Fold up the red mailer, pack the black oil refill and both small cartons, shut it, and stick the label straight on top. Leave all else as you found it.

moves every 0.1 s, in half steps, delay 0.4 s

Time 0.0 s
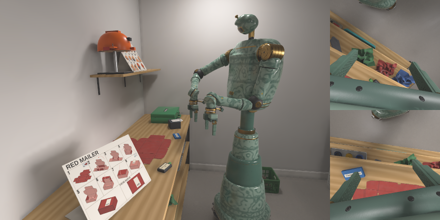C513 R555614642500600500518500402110e574526703 L572612563500600500517500401110e643565566

hold
L500498500
L492496498498500502500
L480492497496502508500
L466486495494504512500
L454480494495508518500
L440474492491510522500e481496481
L426464491489512528500e477494479
L413454490485514535500e473492473
L401444488482516539500e471490465
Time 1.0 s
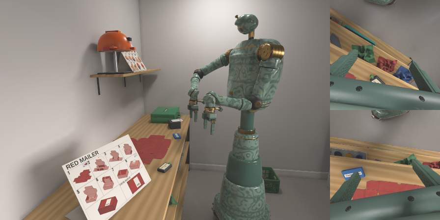C513 R555614642500600500518500402110e574526703 L568610562496600498516499401110e642565565

L394432490480520545500e466486461
L386416493476526549500e464482457
L382402497472530553500e462480454
L382388503468534557500e462476450
L386374511462540560500e462472446
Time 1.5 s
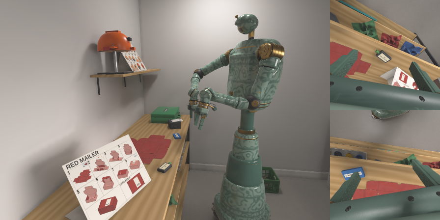C513 R555614642500600500518500402110e574526703 L548601560469595489506490401110e635563558

L395364520458544562500e462466444
L407356532453548564500e464462441
R502498500 L422354545449552564500e463456439
L442358558443556562500e465452439
L463366570438560561500
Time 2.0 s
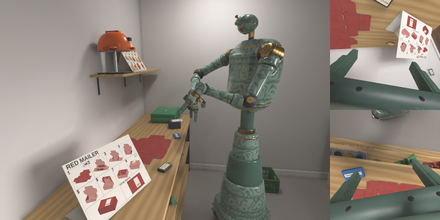C513 R555614642500600500518500402110e574526703 L517575560427566482489463408110e624557547

L485382579434562559500
L507408582430564555500
L527436579428564551500
L545466570426564545500
L558496558426566539500
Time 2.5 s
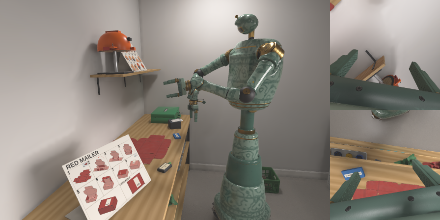C513 R555614642500600500518500402110e574526703 L499540572401513507486418444110e614545532

L568520541427566533500
L571538531431566523500
L567544533436564511500e477426475
L561550530440562496500e468424493
L554558510437554485500e464422503
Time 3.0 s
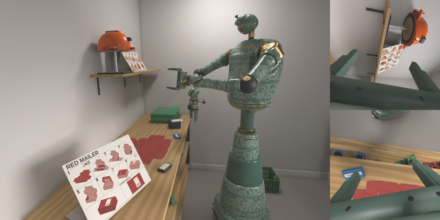C513 R555614642500600500518500402110e574526703 L506526591420495559512401507110e610529517

L547560476435544479500e466418505
L538558442431534477500e470420507
L529548417431522475500e480422505
L522534401433512475500e484424507
L518522391437504475500e486430509
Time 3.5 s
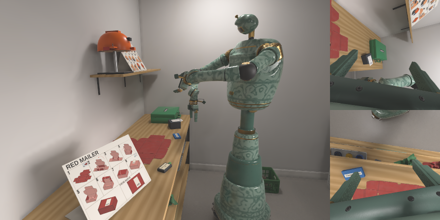C513 R555613642500600500518500402110e574526703 L522538597462533586534418546110e604511511

L513506389441496476500e490436508
L511494389445490478500e494442508
L510484396451488482500
L508480406457488486500
L507476420465486487500
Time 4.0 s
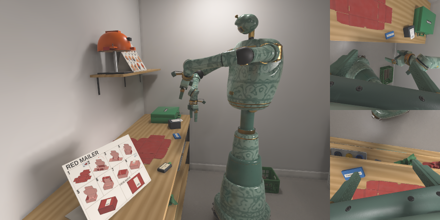C513 R555613642500600500518500402110e574526703 L529549575488581557530448580110e600492512

L507476436472486489500
L506480452478490493500e502480504
L505486468484494497500e500490502
L503492484492496498500
hold
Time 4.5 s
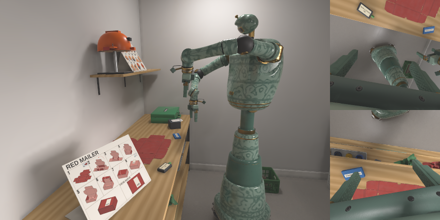C513 R555614642500600500518500402110e574526703 L531545549498598520515480597110e599479513

hold
hold
hold
hold
L502498500
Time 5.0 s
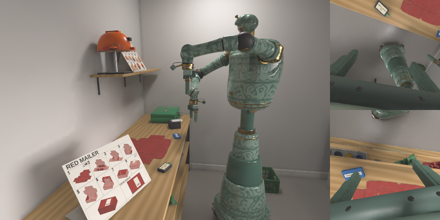C513 R555614642500600500518500402110e574526703 L532542542500600509509491599110e600476514

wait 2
R496474494500536498495
R490446488500572496490
R487432485500588496500
R487434485500588496496
R487436485500588496500
R487436485500590496495
R489434484500590496500e498496498
